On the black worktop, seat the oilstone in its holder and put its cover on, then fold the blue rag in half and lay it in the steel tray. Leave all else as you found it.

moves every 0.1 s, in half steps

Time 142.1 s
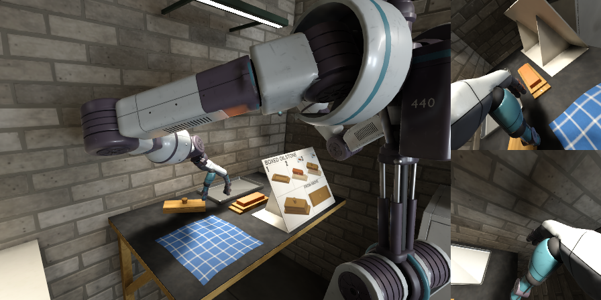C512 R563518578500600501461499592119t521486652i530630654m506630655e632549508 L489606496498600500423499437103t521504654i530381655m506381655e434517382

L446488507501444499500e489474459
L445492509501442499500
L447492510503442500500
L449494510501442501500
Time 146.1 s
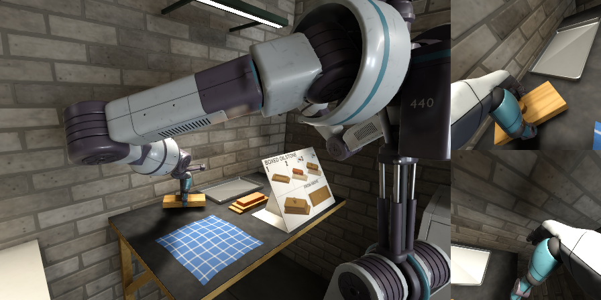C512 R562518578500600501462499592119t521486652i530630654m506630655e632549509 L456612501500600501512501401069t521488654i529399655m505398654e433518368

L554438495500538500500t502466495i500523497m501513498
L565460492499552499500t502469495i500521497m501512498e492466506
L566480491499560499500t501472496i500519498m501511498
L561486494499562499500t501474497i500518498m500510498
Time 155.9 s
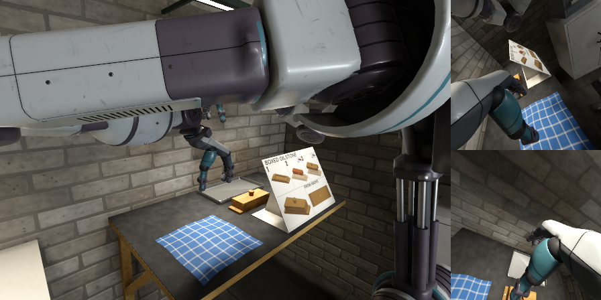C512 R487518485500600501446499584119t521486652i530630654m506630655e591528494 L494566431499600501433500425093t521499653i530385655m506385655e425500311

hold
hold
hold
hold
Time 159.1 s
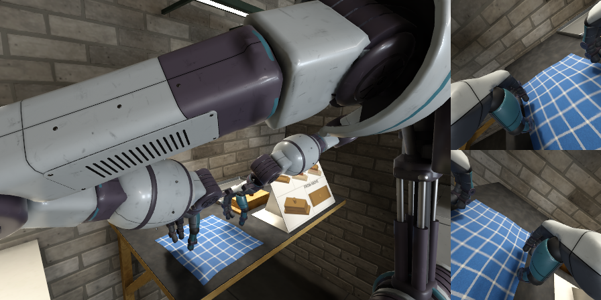C512 R510613455499600501431498572044t521526653i530590655m506590654e623533499 L470612417499600501569502428045t521475653i530410654m506410654e433521301

hold
hold
R500502503 L498500501
R500502503 L498502501
hold
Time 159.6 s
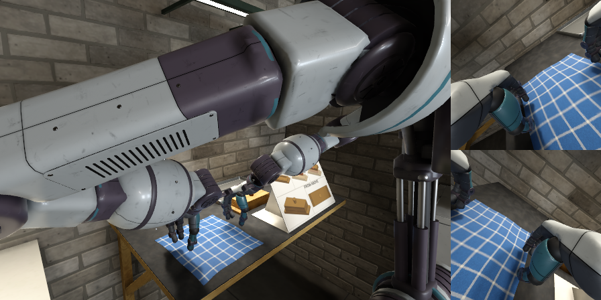C512 R510613456499600501431498572044t521526653i530590655m506590654e623533499 L470613417499600501569502428045t521475653i530410654m506410654e433521301

hold
hold
R500500500500498500500e494486505
Re481466514
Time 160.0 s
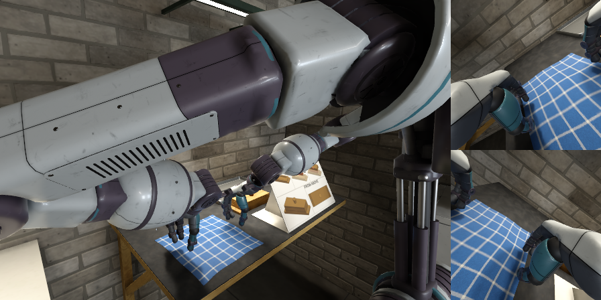C512 R510613456499600502430498572044t521526653i530590655m506590654e622532500 L470613417499600501569502428045t521475653i530410654m506410654e433521301

R498498501500500500500e470452517
Re468448517 L500500500500498500500
R498498501e466444515
Re464446515
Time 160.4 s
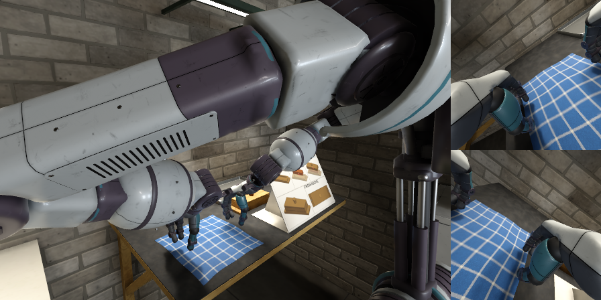C512 R510613456499600502430498572044t521526653i530590655m506590654e616521503 L470613417499600501570502428045t521475653i530410654m506410654e433521302

Re470456510
hold
hold
hold
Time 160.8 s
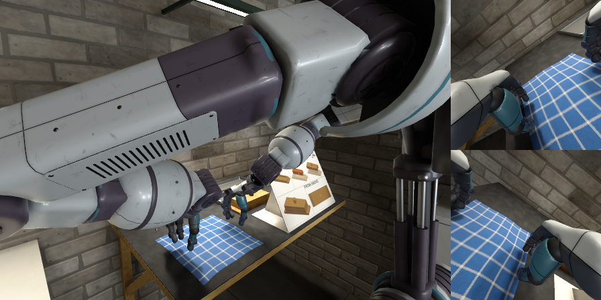C512 R510613456499600501430498572044t521526653i530590655m506590654e612516504 L470613417499600501570502428045t521475653i530410654m506410654e433521302

hold
hold
R492512499 L500512500500508500500t500499500
R484526495 L502524499500514500500
R485534494e481520492 L502534499500510500500
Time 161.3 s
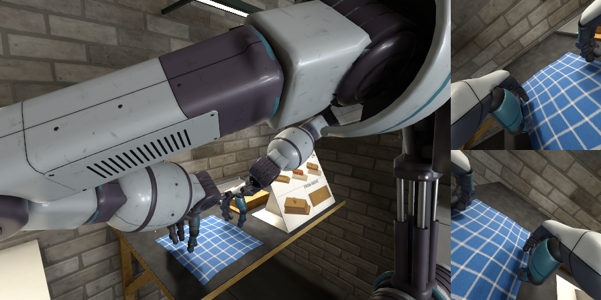C512 R508615455499600501430499572044t521526653i530590655m506590654e611518503 L470615417499600501566502425044t521474653i530410654m506410654e433522301

R490534497e487516492 L500536500500504500500
R496534498e492518493 L500538500500502500500
R500530500e498518494 L500534500
R503518500 L502522499
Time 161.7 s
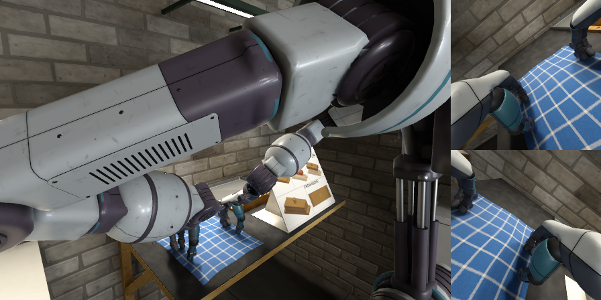C512 R507622455499600501430499572044t521526653i530590655m506590654e608521502 L470622417499600501564501423044t521474653i530410654m506410654e434524302

L499512498
hold
Lt502502501
Rt500500501i500498500m500499500 Lt502501501i500501500m500502500
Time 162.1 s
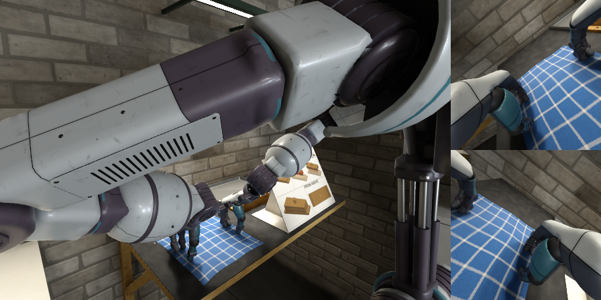C512 R507622455499600501430499572044t521527653i530591655m506590654e609521502 L470622417500600500564501423042t520472653i530410654m506410654e434524302

Rt500503500i500495500m500495500 L497512500t501497500i500504500m500505500
Rt500504500 L497514500
Rt500504500i500498500m500495500 Lt501496500i500505500m500505500
Rt500499500i500499499m500495500 Li500501500m500505500
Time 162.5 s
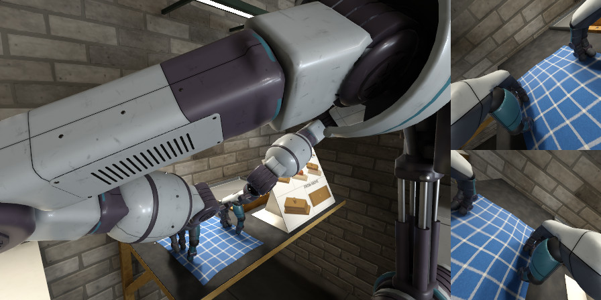C512 R507622455499600501430499572041t521527653i530591655m506585654e609521502 L471622417499600501564501423039t520472653i530410655m506414654e434524302

Rm500495500 Lm500505500
Ri500499500m500495500 Lt501501500m500505500
Ri500501500m500495500 Lm500505500
Rm500495500 Lm500505500
